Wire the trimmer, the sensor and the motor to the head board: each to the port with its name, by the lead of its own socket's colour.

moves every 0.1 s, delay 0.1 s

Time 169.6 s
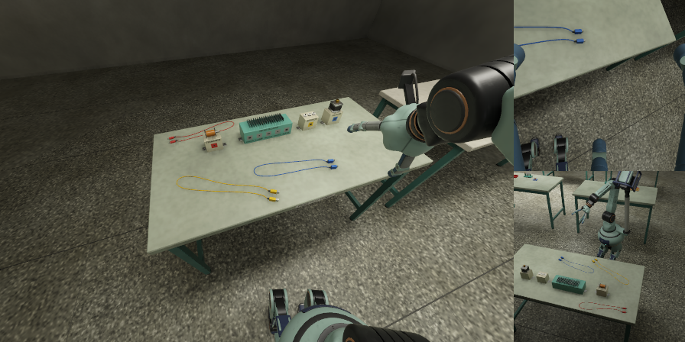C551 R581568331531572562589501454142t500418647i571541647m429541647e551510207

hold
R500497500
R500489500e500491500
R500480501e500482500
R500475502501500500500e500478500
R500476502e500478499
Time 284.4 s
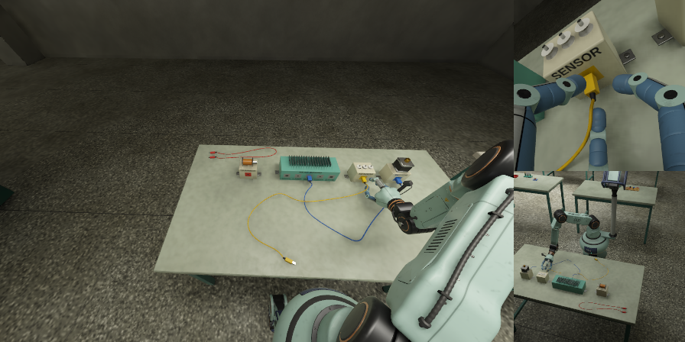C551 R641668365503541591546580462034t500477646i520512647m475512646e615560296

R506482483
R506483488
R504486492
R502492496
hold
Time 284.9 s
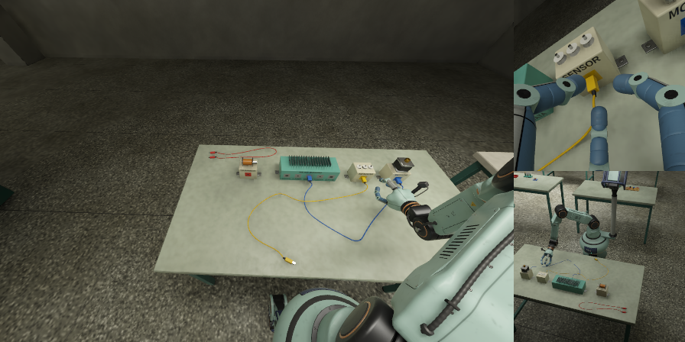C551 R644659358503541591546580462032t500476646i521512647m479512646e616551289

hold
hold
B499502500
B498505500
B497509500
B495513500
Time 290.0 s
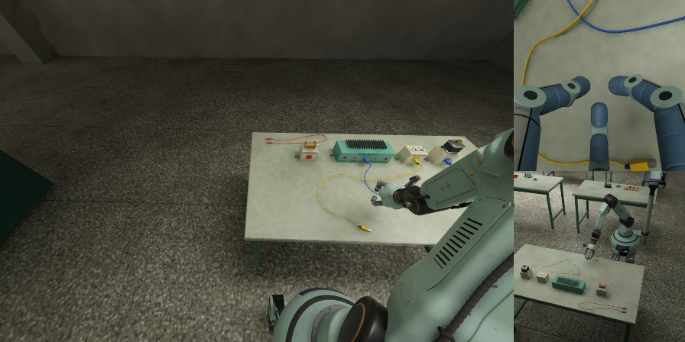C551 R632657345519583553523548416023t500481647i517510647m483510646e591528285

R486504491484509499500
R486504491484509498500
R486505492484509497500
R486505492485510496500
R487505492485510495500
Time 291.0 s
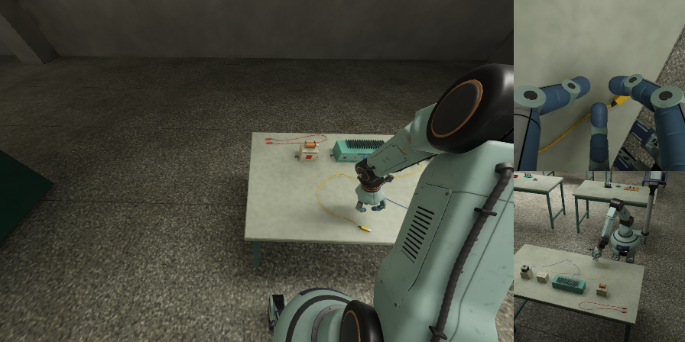C551 R618663334540591491491494401023t500481647i517510647m483510646e575531296

R489508492486509492500
R490508493486509492500
R491510493486508491500
R491511492487508491500
R492512492488508491500
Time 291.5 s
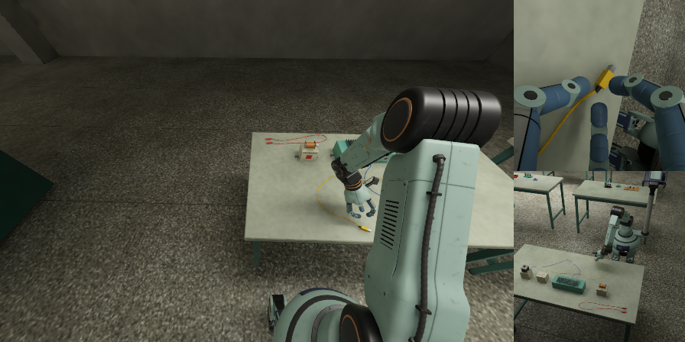C551 R612667329550578461472472408023t500481647i517510647m483510646e570542309

R495513492489507492500
R498512493492505494500
R500511495495503497500
R501506497497502499500
R501502499
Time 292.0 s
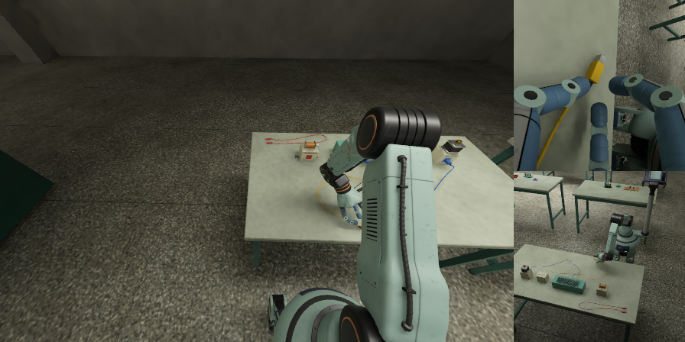C551 R611673325552565445459462417023t500481647i517510647m483510646e568555318

hold
hold
R504503495
R508507491
R509508491500501500500
R506508494
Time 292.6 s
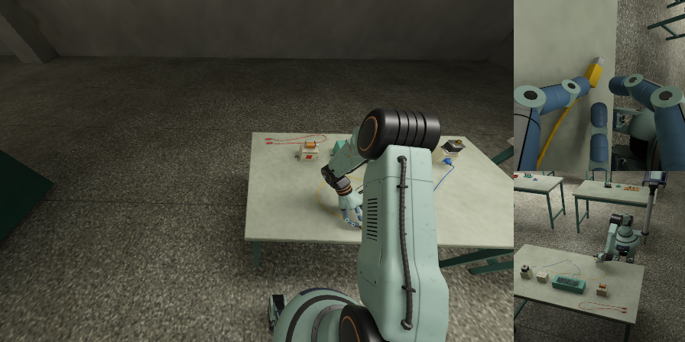C551 R613674323552564444459461417023t500481647i517510647m483510646e570557319

R504507496
R503507497
R502508498
R501508498t500505500i496498500m504498500
R501506499
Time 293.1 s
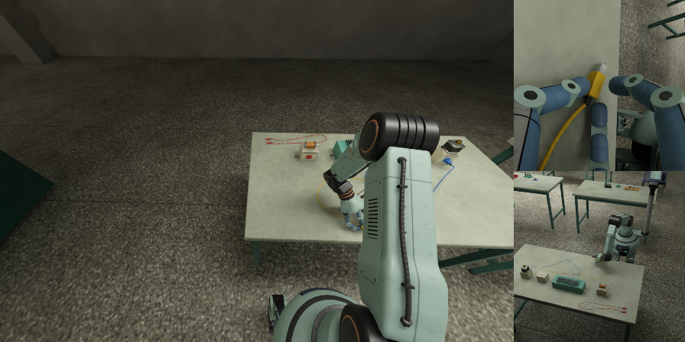C551 R615679320552564443458461418023t500481647i517510647m483510646e572560320

R500503500t500505500i495497500m504498500
R500502500t500504500i495497500m502499500
R500502500t500502499i497498498m503498498
Rt500505497i492496495m508494495
R500502499t500509494i488493491m514490491
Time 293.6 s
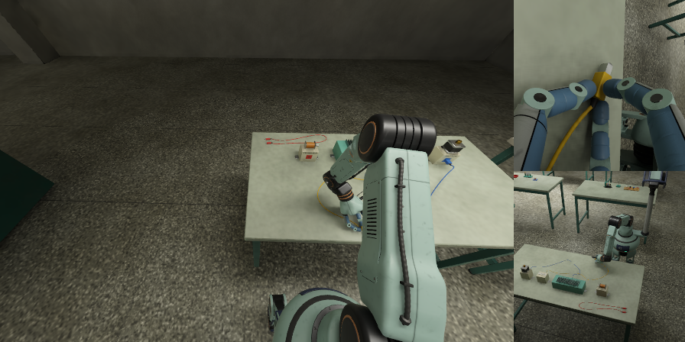C551 R615680320552564444458462418011t500488646i511506647m487509647e572561320

Rt500511494i487493492m515489491
R500501500t500508496i491495495m511492494
R500498500t500503499i496498499m505496498
R500495500
R500490500t500504498m506495497
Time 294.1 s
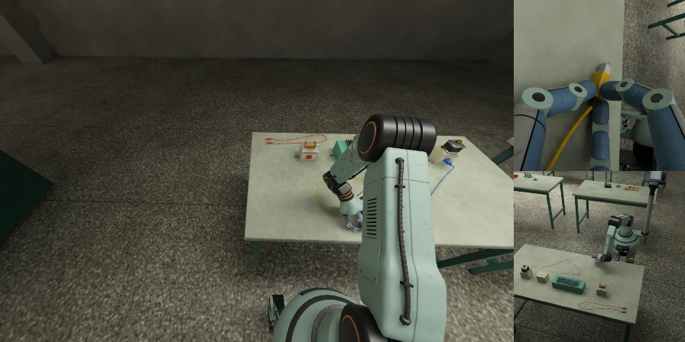C551 R615680320552564444458461418009t500488646i508505644m488509646e572561320

R500486500t500506498i496498498m507494496
R500484500t500507497i495497497m509494495
R500484500t500508496i494497496m510493494
R500488500t500508496i493496496m511492494
R500492500
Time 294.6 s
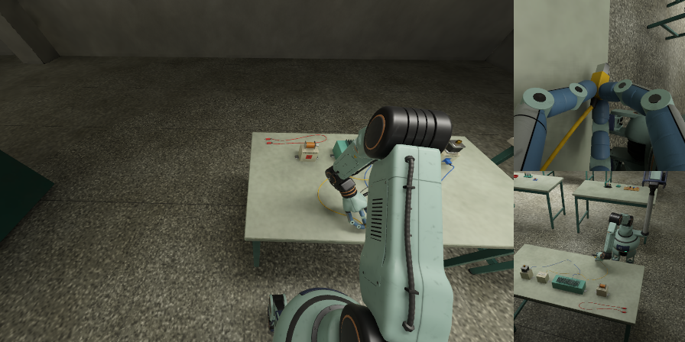C551 R615672320552565444458462418007t500488646i507504644m488508646e572555317

R500496500
hold
hold
R501496504504497501500
R501492508508494503500
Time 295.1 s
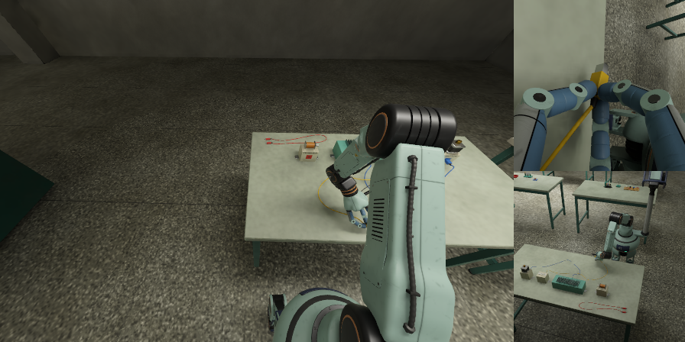C551 R615671320552565444459462417007t500488646i507504644m488508646e572553316

R502491511511492505500
R503493514513491506500
R503494516514490507500
R502496516514489507500
R503497517514489508500
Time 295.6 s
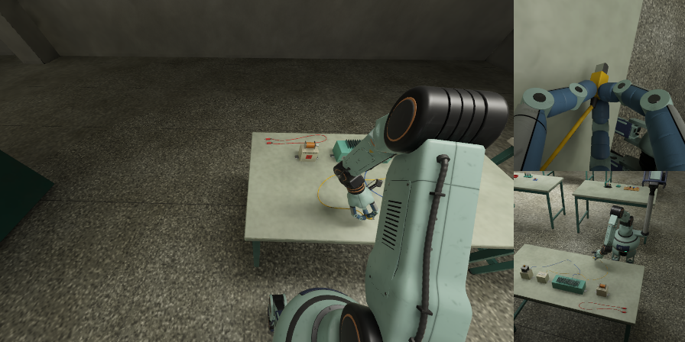C551 R616667328552580470477479405007t500488646i507504644m488508646e571542308

R503497518514490508500t500509496i493496496
R504497518514490508500t500510495i492496495m513491492
R504498519514490508500t500508496i494497497m510492494
R503498519514490509500t500510495i493496496m512492493
R504498520514490509500t500509495m511492493
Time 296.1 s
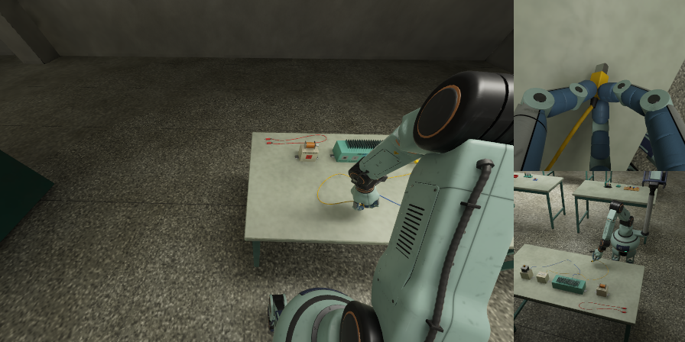C551 R618666339542591501497503400006t500488646i506504644m489508646e574534300

R504499520514490509500t500510495i492495495m513491493
R504500520514491509500t500512494i490495494m514490491
R505500520513491508500m515490491
R504500518512491507500i490494494
R504500519513491507500
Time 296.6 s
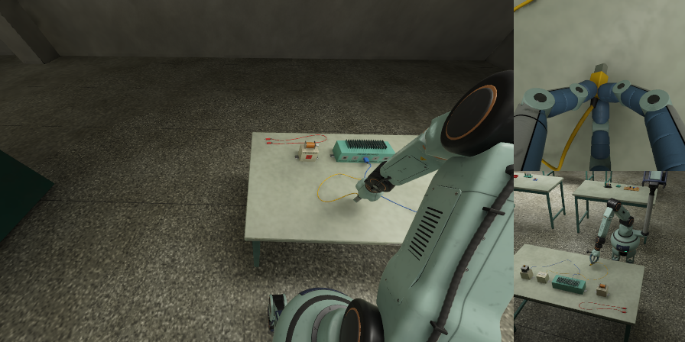C551 R620666351524592531513528405006t500489646i506503644m489508646e581532296

R504500521514491507500
R506500523515490506500i491495495m513490492
R505501523515489506500t500512494i489494493m515489491
R505502522514489507500
R505502523514489507500
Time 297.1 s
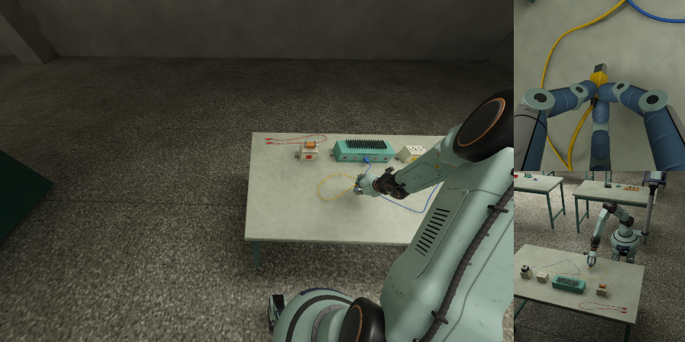C551 R621666364504583556525554419005t500489646i506503644m489508646e590537296

R505503523515490507500
R505503523515489507500
R505504523514489506500
R505504523514489505500
R504504524515488505500
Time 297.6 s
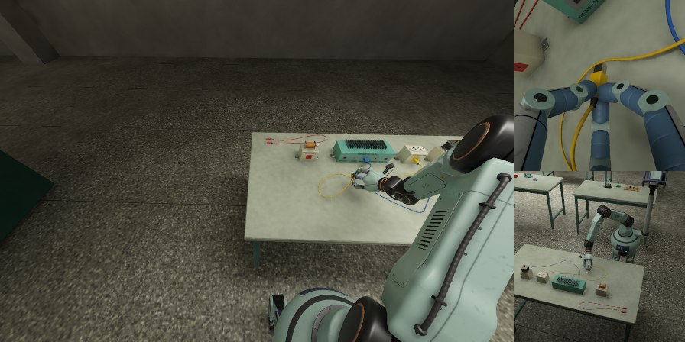C551 R623667377481565574532575442005t500489646i506503644m489508646e602550300

R504505524515488504500
R504506524514488503500
R504506524514488502500
R504506524514488501500
R504507524513489499500
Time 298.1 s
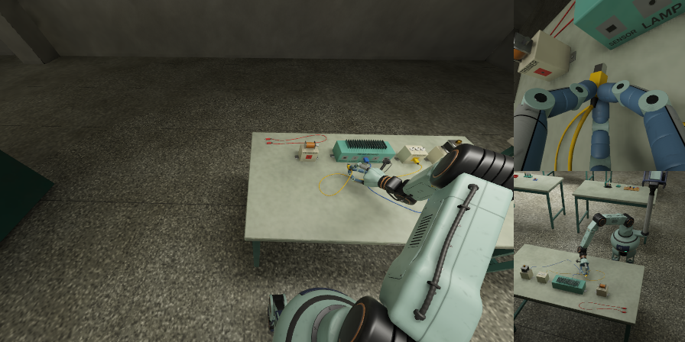C551 R625670390460542581537589472005t500489646i506503644m489508646e612570305

R503507521511492498500
R501505516507495498500
R500503509504498499500
Rt500509496i494497496m511492494
hold
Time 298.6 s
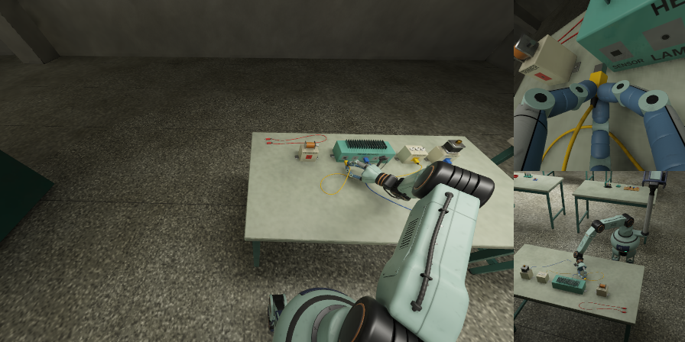C551 R625672399451532581541590489005t500489646i506503644m489508646e615586308

hold
R500500501
R503503505499501499500
R506507508499502498500
R505506509499502499500
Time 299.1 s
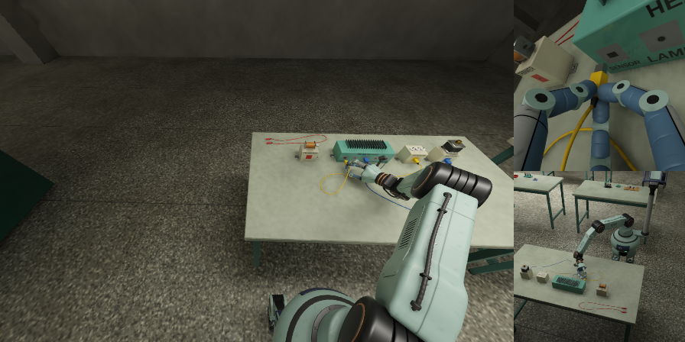C551 R626673400452533581542590488006t500489646i506503644m489508647e615587308

R502503509
R501501508
R501500507
R500500506
R500500505
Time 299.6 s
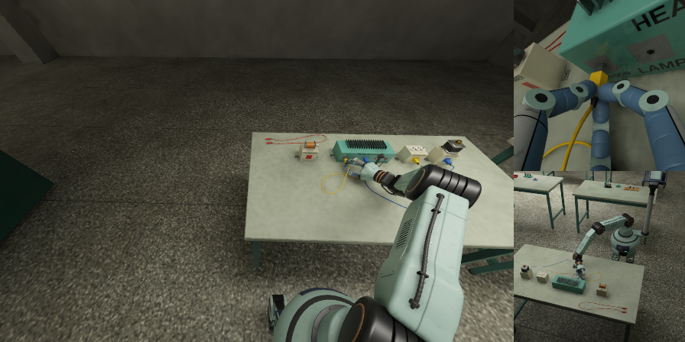C551 R627674404453534582542590487006t500489646i506503644m489509647e614591309

R500500504t500511494i492495495m513491492
Rt500512494i491494494m514490491
Rt500513493i489494493m516489490
hold
R499500503500501499500t500515492i487492491m519487488
R498499503500507497500t500514492m518487488
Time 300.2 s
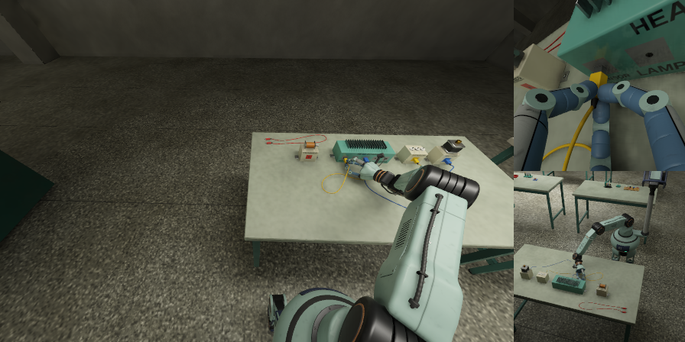C551 R628674405454534582543590487005t500489646i505504644m489509646e614591310

R497498502500513494500t500511494i491494494m514489491
R496498501500517492500i492495495m513490492
R496498500500518492500t500509495i493496496m512490493
R497499500499518492500
R497499500499518492500
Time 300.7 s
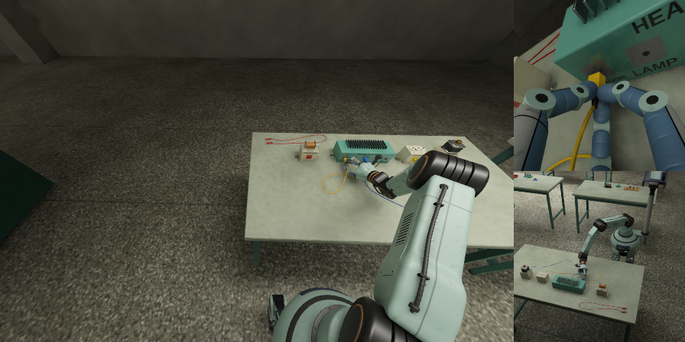C551 R627674405477538590547585477005t500489646i505503644m489509646e608579311

R497499500499517492500t500511494i491494494m514489491
R498499500499514493500
R499499501500509496500t500512494i490494493m516488490
Rt500513493i489493492m517487489
hold
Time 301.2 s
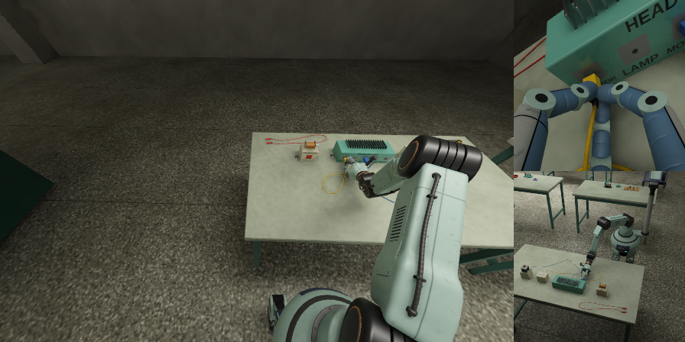C551 R626673405505540592549579463004t500490646i504503643m490509646e599571315

Rt500511494i492495494m514489491
Rt500507497i497498498m508492495
R500499503500500500500t500504498i501500500m505494497
R500499505
R500499507501499501500i500499500
R500499508
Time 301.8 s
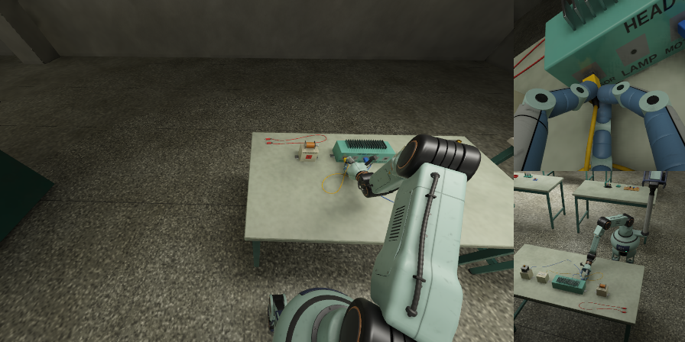C551 R626673405506540591548579462004t500490646i505504643m491510646e598571315

R500499510500499501500
R499499511
R499499512501499501500
R499499513
hold
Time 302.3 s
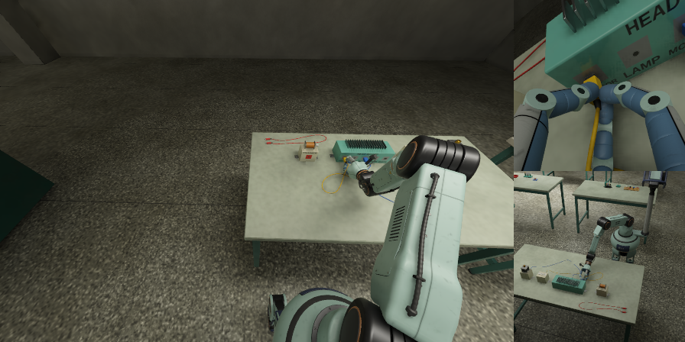C551 R626673407503540591547580463005t500491645i506505644m491512646e599572315

hold
hold
R499499511
R498499513
hold
R499499511
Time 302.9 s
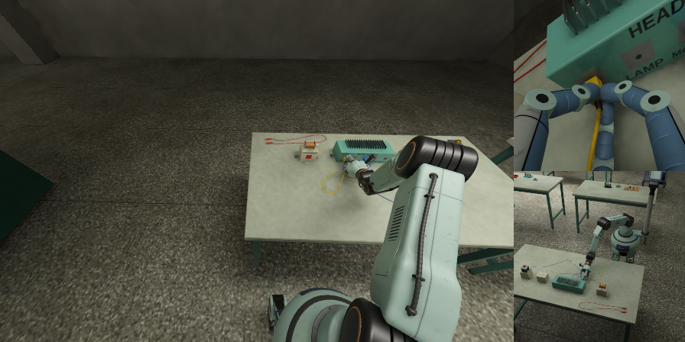C551 R626673408503541591547580463006t500492644i507505644m491514645e599572316

R500500506
R501500500
R501501497
R501501496
R500500497
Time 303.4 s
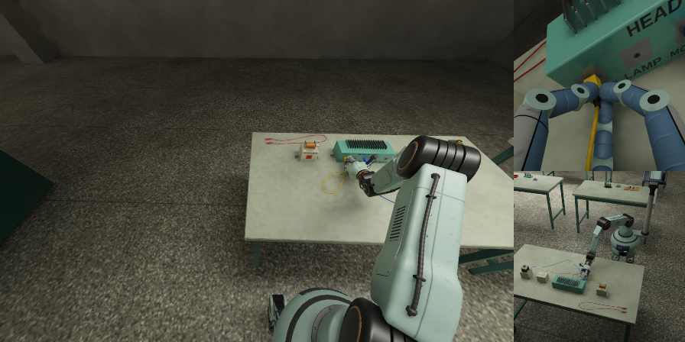C551 R627673406503540592547580463005t500490645i507504645m491511646e599572314

R500500498
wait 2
R500500500t500503498i499500499m504494497
R500500502t500498500i504503501m499497499
Rt500492500i510506502m494500500
R500499501t500491501i511506503m492501501
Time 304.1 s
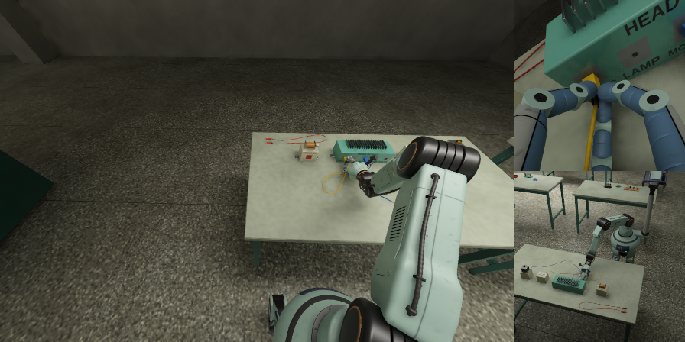C551 R627674406503540592547580464006t500489646i507504644m491510646e599573315

R500497499t500492501m491501501
R501496496t500494501i506504501m490501501
R503494492t500496500i505503500m491501500
R505491489m496501500
R506487485m500500499
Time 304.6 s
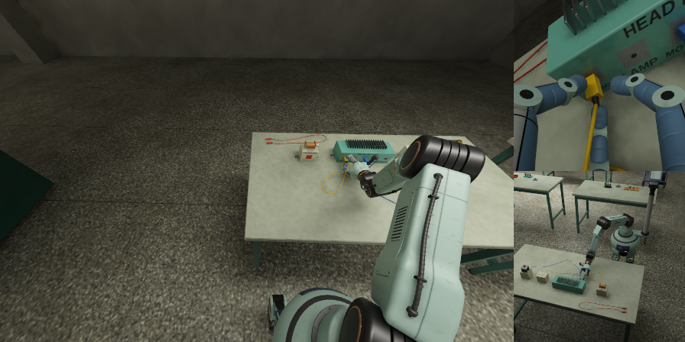C551 R627672405503540592547580464030t500477647i519511647m478512647e600571314

R507485482m502500500
R508483482
R506482484
R505483488
R504486492
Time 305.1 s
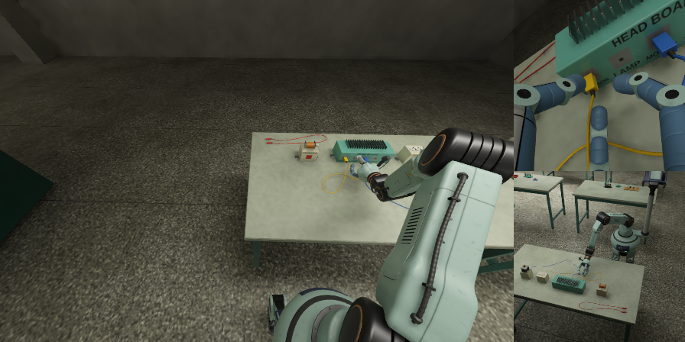C551 R631663396503540592547580464032t500476647i521512646m479512647e602561308

R502492496
hold
hold
hold
B500503500
B499508500
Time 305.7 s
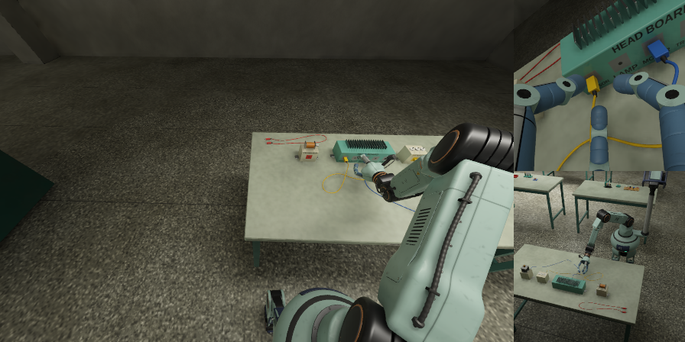C551 R632660393503540592547580464032t500476647i521512646m479512647e602558306

B498514500
B497519501
B496524501
B495528501
B495531500
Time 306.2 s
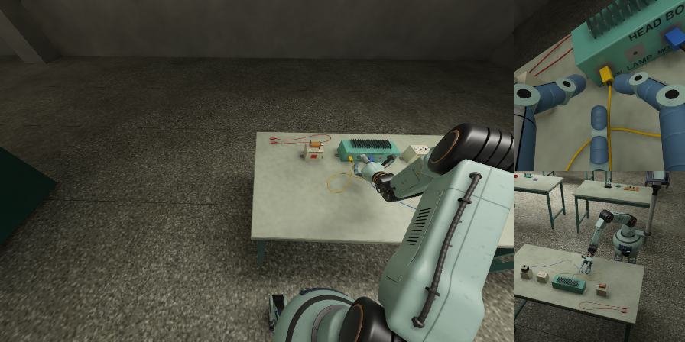C551 R632660393503540592547580464032t500476647i521512646m479512647e602558306

B495533500
B495535501
B495535501
B495535501
B495533501
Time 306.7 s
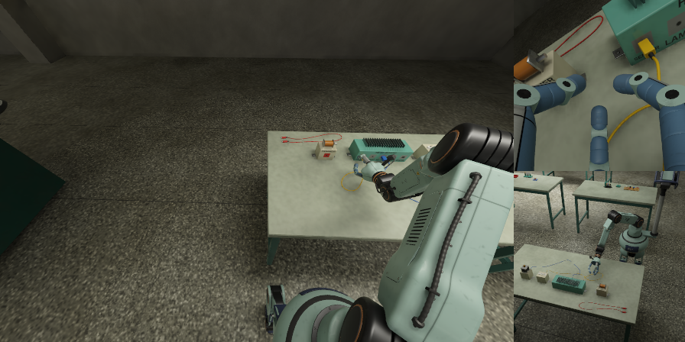C551 R632660393503540592547580464032t500476647i521512646m479512647e602558306

B495531501
B496528501
B496524500
B497519500
B498514500
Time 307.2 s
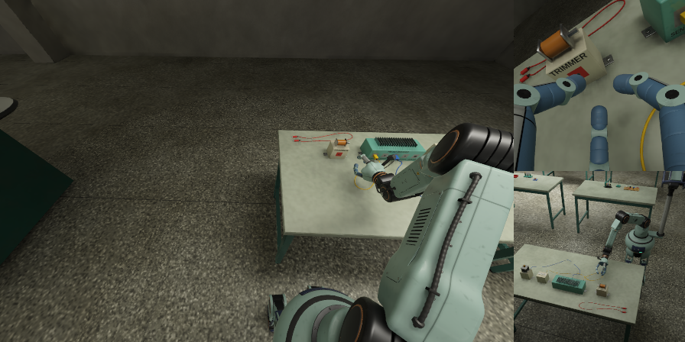C551 R632660393503540592547580464032t500476647i521512646m479512647e603558306

B499508500
B499503500
B500502498
B500504494
B500506489
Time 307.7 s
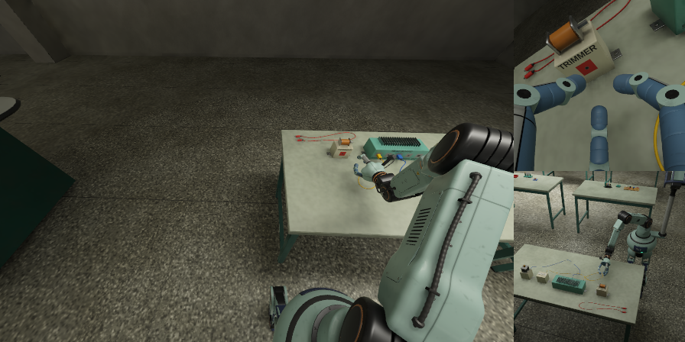C551 R632660393503540592547580464032t500476647i521512646m479512647e602558306

B500509484
B500512480
B500515476
B501517472
B501519468
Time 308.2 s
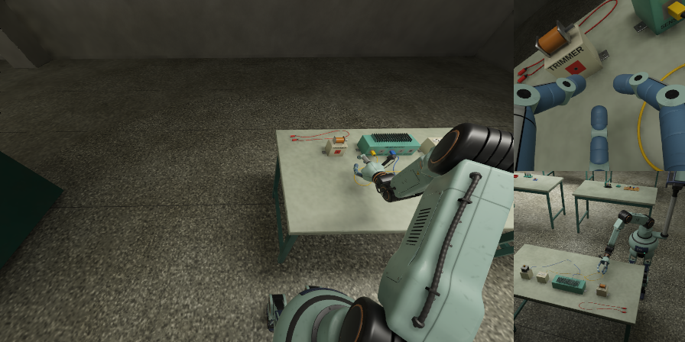C551 R632660393503540592547580464032t500476647i521512646m479512647e602558306

B501521465
B501523461
B501525457
B501527454
B501529450
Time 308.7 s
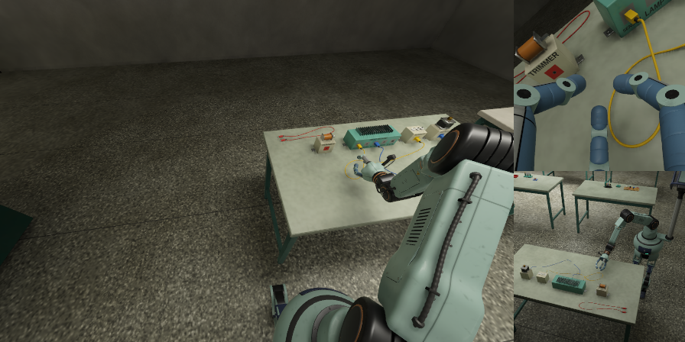C551 R632660393503540592547580464032t500476647i521512646m479512647e602558306

B501531447
B502532445
B502533444
B502535441
B502537438
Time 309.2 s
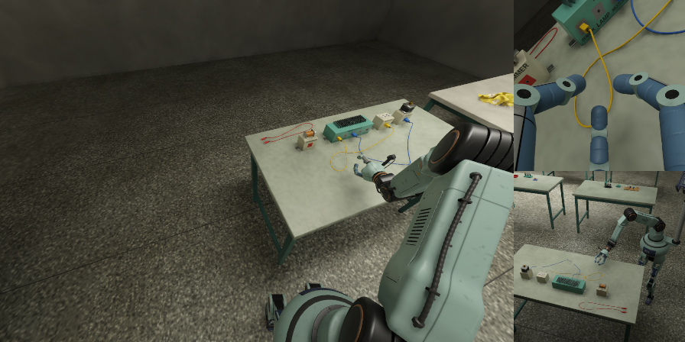C551 R632660393503540592547580464032t500476647i521512646m479512647e602558306

B502538436
B502538435
B502538435
B503538434
B503539433
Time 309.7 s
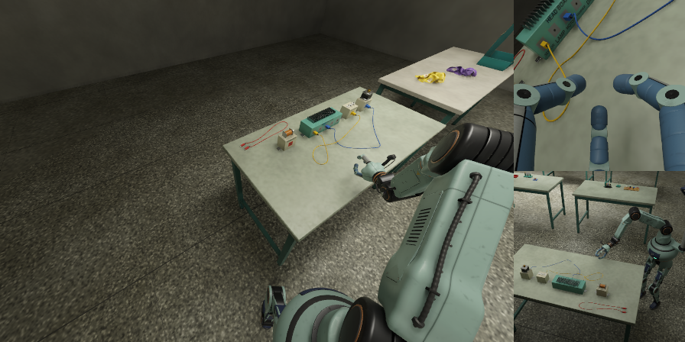C551 R632660393503540592547580464032t500476647i521512646m479512647e602558306

B502540433
B502540433
B502540432
B503538434
B503538436
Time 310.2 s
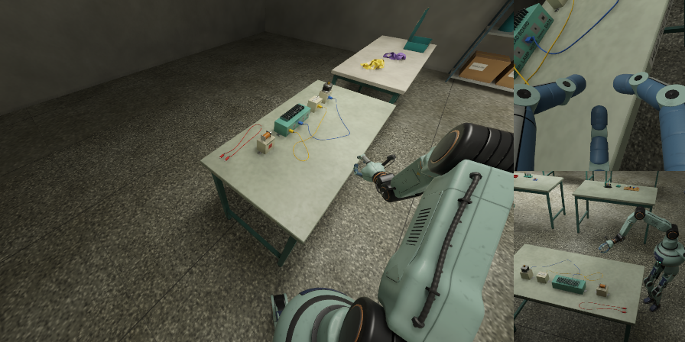C551 R632659393503539592547580464032t500476647i521512646m479512647e602558306

B502538436
B502536438
B502536438
B502534441
B502533444
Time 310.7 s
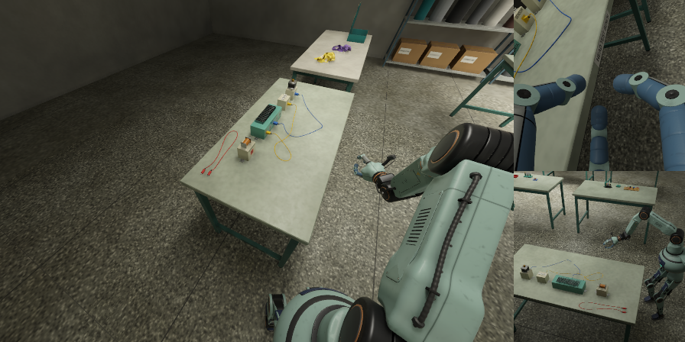C551 R632660393503539592547580464032t500476647i521512646m479512647e602558306

B501532446
B501530450
B501528452
B501527454
B501525457
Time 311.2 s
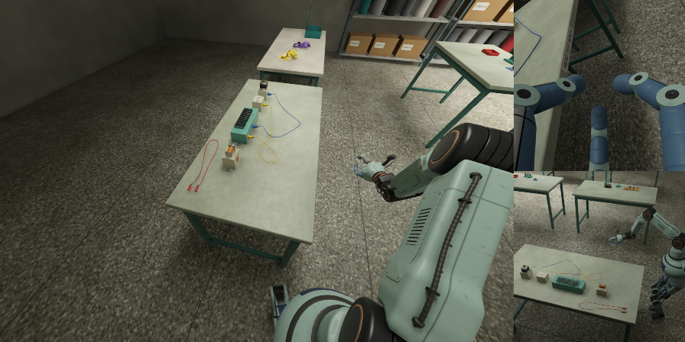C551 R632660393503540592547580464032t500476647i521512646m479512647e602558306

B501522462
B501520466
B501518470
B500516473
B500513477
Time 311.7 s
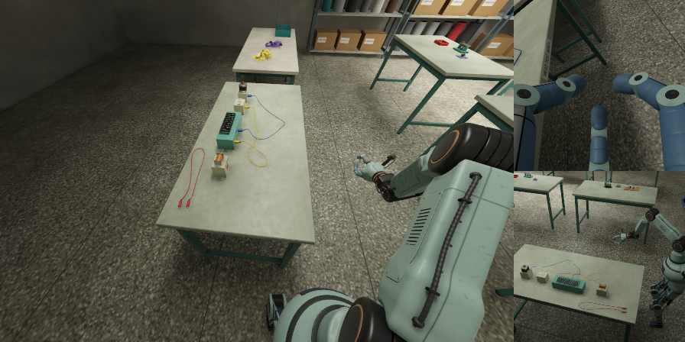C551 R632660393503540592547580464032t500476647i521512646m479512647e602558306

B500511482
B500508486
B500506490
hold
B500502499
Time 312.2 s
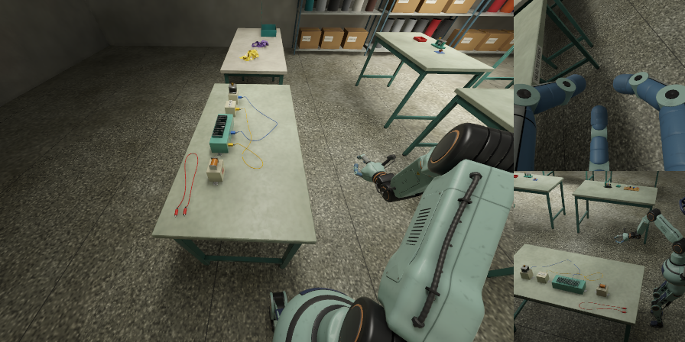C551 R632660393503540592547580464032t500476647i521512646m479512647e602558306

B500503500
B500507500
B501512500
B501516500
B501520500
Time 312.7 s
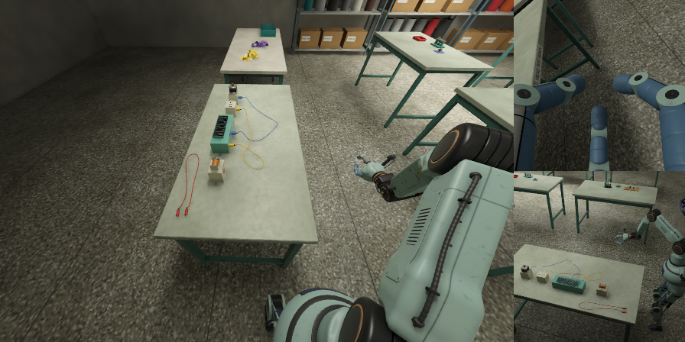C551 R632660393503540592547580464032t500476647i521512646m479512647e602558306

B500523500
B500527500
B501530500
B502532500
B501533500
